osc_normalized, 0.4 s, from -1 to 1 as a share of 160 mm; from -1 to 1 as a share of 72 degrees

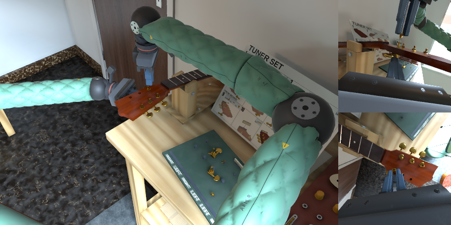R 761 136 1054, -1 0 -100, -95 -31 1, 9. L 762 155 973, 6 -98 17, -100 -6 0, 0. Base. Camera 73 -295 1719, 62 33 -71, 46 -89 -1

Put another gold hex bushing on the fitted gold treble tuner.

[0.002, 0.014, -0.059, -0.002, -0.005, 0.004, 1.00, 0.001, -0.005, 0.000, 0.000, 0.000, 0.000, 1.00, 0.000, 0.000, 0.000]
